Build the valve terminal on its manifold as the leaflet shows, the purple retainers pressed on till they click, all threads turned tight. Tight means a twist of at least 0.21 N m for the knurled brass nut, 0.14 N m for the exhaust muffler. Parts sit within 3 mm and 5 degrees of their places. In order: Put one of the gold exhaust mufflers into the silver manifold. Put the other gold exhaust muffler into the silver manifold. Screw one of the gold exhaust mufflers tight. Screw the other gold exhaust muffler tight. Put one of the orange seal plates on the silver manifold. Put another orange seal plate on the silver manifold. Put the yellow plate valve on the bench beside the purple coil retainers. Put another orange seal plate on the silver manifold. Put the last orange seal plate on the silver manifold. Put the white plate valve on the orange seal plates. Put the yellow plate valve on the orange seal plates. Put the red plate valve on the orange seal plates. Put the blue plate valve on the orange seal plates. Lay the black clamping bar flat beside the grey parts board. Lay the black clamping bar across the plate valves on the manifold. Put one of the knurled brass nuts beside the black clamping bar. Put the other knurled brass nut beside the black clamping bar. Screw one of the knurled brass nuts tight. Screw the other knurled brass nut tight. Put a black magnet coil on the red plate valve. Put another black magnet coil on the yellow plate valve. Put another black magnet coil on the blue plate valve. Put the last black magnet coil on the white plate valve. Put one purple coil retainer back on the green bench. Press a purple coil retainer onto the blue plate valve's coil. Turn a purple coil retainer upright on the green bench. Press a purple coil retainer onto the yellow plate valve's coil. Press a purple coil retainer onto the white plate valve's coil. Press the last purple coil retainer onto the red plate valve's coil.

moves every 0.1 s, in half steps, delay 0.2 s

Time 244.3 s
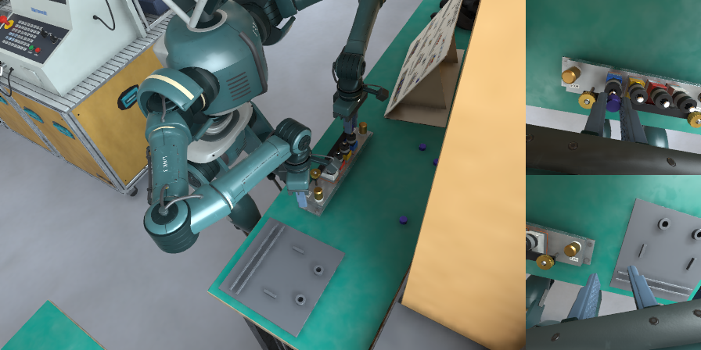C550 R488701398500600500489500401040e430645350 L526709460500600500441500419019e551625525

L503518496
L504520498
L502516499
L500516500
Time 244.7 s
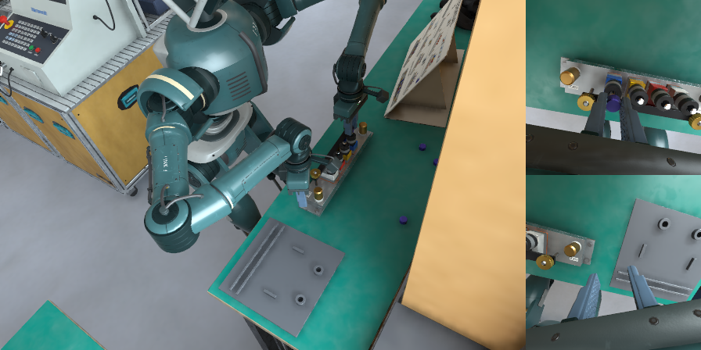C550 R489701398500600500489500401040e431645350 L527711459500600500441500419019e552627524

L500516500
L500520500
R502500499 L500526500
L500530500
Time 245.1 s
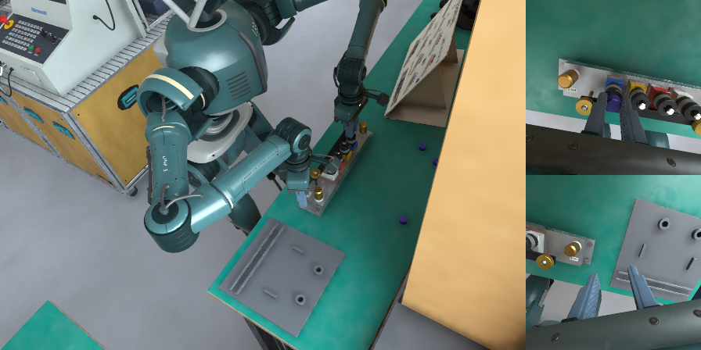C550 R488701398500600500490500401040e431645350 L527713459500600500441500419019e552628524

L498532501
L498530501
L496524502
L496514502
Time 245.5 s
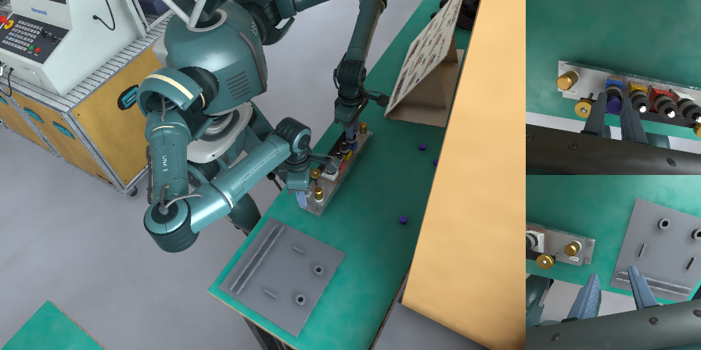C550 R488701398500600500490500401040e431645350 L527714459501600500441501419019e552629523

L496502500
L496494500
L496488500
L496486500
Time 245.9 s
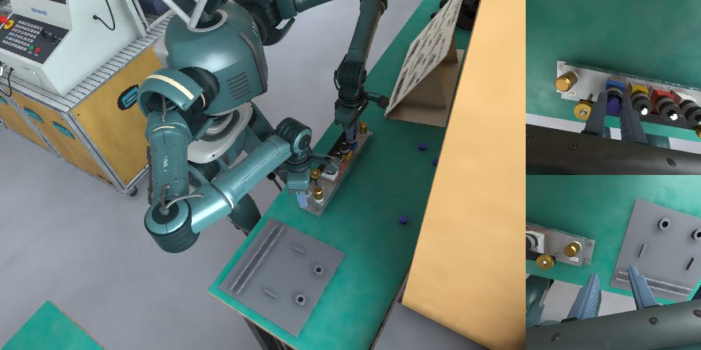C550 R489701398500600500490500401040e431645350 L527715459501600500441500419019e552629523

hold
hold
hold
L500492500
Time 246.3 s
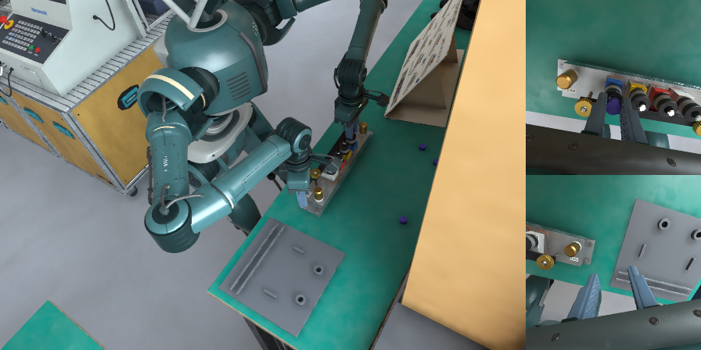C550 R489701398500600500490500401040e431645350 L527714459500600500441500419019e552628524

L500484500e497484504
L500478500
L500480500
L502486499
